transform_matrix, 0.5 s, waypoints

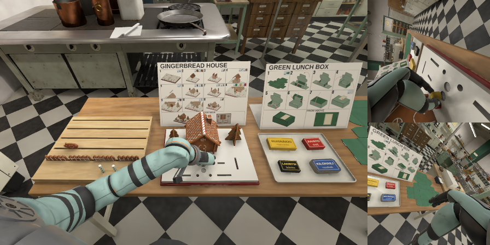R 395 -385 1277, -1 0 -100, 91 -42 -1, 81, tips 13 -10 103, 18 89 104, 3 90 105. L 450 100 903, 44 18 -88, -37 93 1, 6, tips 14 -26 104, 14 -51 105, 6 -38 53. Base. Camera 85 29 1486, 65 27 -71, 37 -93 -1
right matrix: 0.425 0.905 -0.008 0.395 0.905 -0.425 0.003 -0.385 -0.001 -0.008 -1.000 1.277; gripper: 0.081; thumb: 0.013 -0.010 0.103; index: 0.018 0.089 0.104; middle: 0.003 0.090 0.105
left matrix: -0.820 -0.372 0.435 0.450 -0.325 0.928 0.180 0.100 -0.471 0.006 -0.882 0.903; gripper: 0.006; thumb: 0.014 -0.026 0.104; index: 0.014 -0.051 0.105; middle: 0.006 -0.038 0.053
base: 0.000 0.000 0.000

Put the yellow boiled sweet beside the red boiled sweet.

right matrix: 0.425 0.905 -0.008 0.395 0.905 -0.425 0.002 -0.385 -0.002 -0.008 -1.000 1.277
left matrix: -0.823 -0.371 0.430 0.449 -0.329 0.929 0.171 0.100 -0.463 -0.001 -0.886 0.890; gripper: 0.000; thumb: 0.015 -0.036 0.102; index: 0.015 -0.041 0.102
